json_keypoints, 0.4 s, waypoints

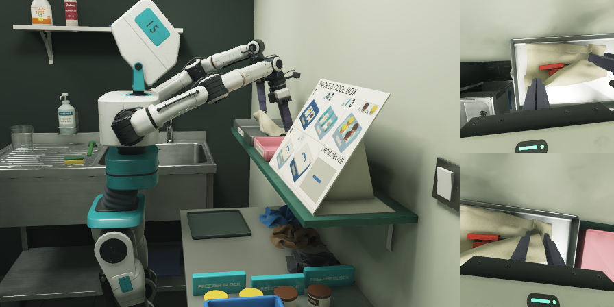R 649 -56 363, 29 0 -96, 0 -100 0, 36. L 586 143 419, 15 0 -99, 10 -99 2, 1. Base. Camera 178 -1683 673, 14 96 -24, 99 -14 1
{"right": {"points": [613.4, -55.9, 477.3, 648.8, -28.7, 362.5, 648.7, -84.2, 362.8]}, "left": {"points": [567.3, 143.1, 537.8, 586.9, 132.2, 419.5, 584.8, 153.5, 419.1]}, "base": [0.0, 0.0, 0.000]}

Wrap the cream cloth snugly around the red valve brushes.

{"right": {"points": [613.3, -56.0, 461.3, 648.8, -28.7, 346.6, 648.7, -84.2, 346.8]}, "left": {"points": [568.2, 142.6, 537.8, 587.8, 132.3, 419.3, 585.5, 153.7, 419.0]}, "base": [-0.1, 0.0, 0.000]}
